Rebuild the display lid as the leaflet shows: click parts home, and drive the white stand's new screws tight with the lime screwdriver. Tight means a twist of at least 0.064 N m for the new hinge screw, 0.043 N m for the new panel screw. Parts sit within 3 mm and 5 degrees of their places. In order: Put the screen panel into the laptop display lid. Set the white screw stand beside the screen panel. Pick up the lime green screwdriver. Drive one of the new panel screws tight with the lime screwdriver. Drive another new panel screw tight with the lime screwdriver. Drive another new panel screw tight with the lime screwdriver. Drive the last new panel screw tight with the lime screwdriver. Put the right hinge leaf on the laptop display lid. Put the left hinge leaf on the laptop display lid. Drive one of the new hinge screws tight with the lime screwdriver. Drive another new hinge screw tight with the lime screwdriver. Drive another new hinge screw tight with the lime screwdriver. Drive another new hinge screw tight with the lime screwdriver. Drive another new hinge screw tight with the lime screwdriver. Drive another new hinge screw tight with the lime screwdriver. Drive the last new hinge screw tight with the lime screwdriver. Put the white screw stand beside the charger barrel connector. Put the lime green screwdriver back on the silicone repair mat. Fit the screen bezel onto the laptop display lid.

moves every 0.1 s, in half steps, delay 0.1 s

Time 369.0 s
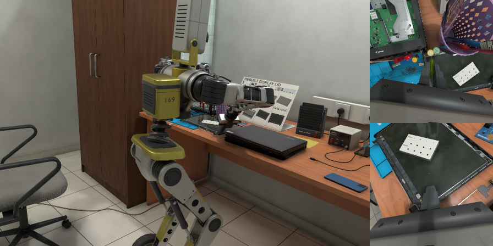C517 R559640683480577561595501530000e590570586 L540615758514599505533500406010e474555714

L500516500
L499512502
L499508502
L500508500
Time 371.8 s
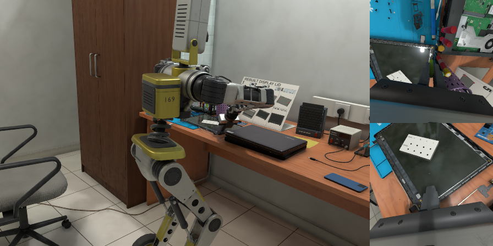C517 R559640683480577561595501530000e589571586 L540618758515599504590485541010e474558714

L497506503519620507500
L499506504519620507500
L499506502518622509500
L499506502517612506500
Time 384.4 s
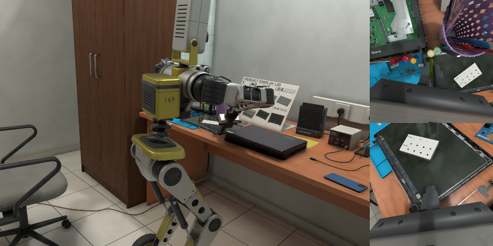C517 R559640683480577561595501530000e589570586 L540618758515599505533500406010e473556714

L500504500513594505500
L500504500515616505500
L500504500517620506500
L500504500517620506500
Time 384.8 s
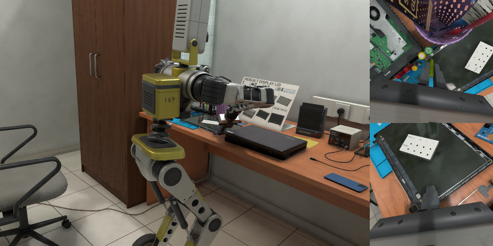C517 R559640683480577561595501530000e589570586 L540618758515599505466510406010e473557714

L500504500517620506500
L500504500517620506500
Re500500500 L498504499519620507500e500496500
L498504499519620507500
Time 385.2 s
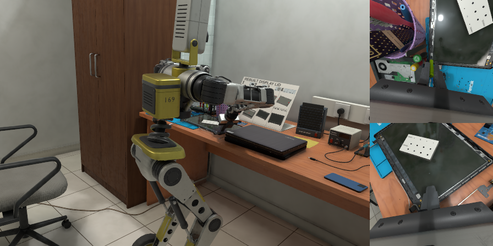C517 R559640683480577561595501530000e590570586 L540618758515599505406515469010e473557714

L498504499517620506500
L497504501516620508500
L497504501516620508500
L497504501517620506500
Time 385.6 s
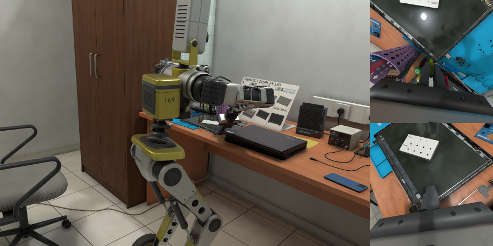C517 R559640683480577561595501530000e590570586 L540618758515599505417510555010e473558714

L497506501517620506500
L499506502519620507500
L499504502519620507500e499496502
L499504502517618506500
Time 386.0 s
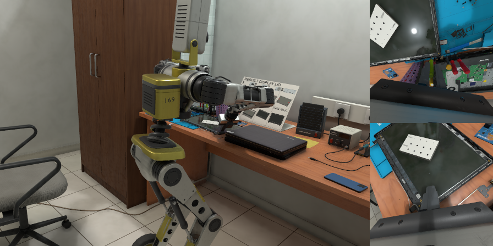C517 R559640683480577561595501530000e589570586 L540618758515599505491496600010e473558714

L499506502517618506500
L499506502519620507500
L499506502519620507500
L499504502519618507500
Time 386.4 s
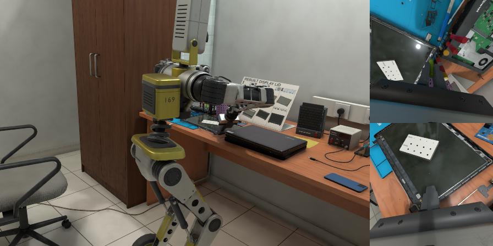C517 R559640683480577561595501530000e589570586 L540618758515599505572486568010e473558714

L499504502519618507500
L499506502516620508500e504496501
L499506502516620508500
L499506502519618507500
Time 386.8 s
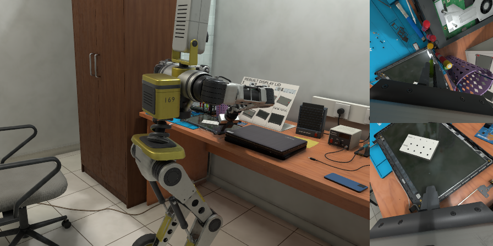C517 R559640683480577561595501530000e590570586 L540618758515599504598486485010e473558714

L499506502517610506500
L499504502511570504500
L499504502503526503500
hold
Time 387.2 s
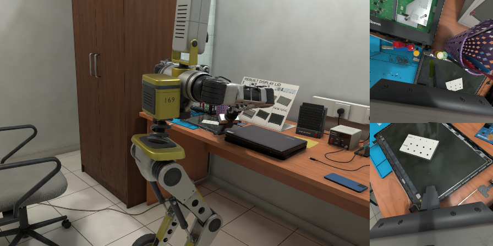C517 R559640683480577561595501530000e590570586 L540618758515599505570493428010e473558714

hold
hold
L499500502
L499494502500490500500
L500490500494450498500
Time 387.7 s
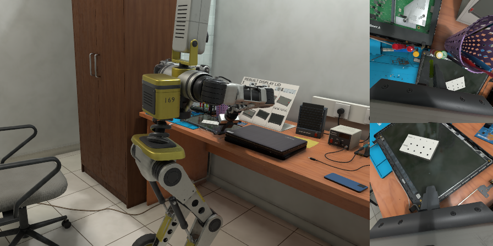C517 R559640683480577561595501530000e590570586 L540617758514599505574493433010e473558714

L500490500487406495500
L500492500483384494500
L500494500483382494500e499494502
L500494500483382494500
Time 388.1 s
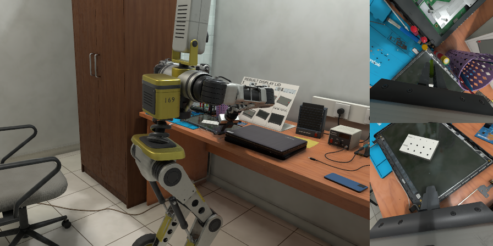C517 R559640683480577561595501530000e589570586 L540615758514599505599486501010e473558714

L500494500483380494500
L500498500481380495500
L500500500481382493500
Re500500500 L501500498483382494500e498494499
